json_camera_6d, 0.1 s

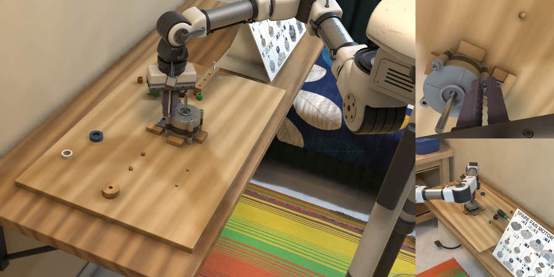R -97 -70 1403, -9 79 61, -96 8 -25, 8. Base. Camera 898, 9 -79 -60
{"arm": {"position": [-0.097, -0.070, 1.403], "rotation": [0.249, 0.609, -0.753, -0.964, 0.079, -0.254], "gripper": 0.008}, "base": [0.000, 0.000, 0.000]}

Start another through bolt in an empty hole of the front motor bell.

{"arm": {"position": [-0.096, -0.071, 1.402], "rotation": [-0.249, 0.571, -0.782, -0.964, -0.223, 0.144], "gripper": 0.000}, "base": [0.000, 0.000, 0.000]}
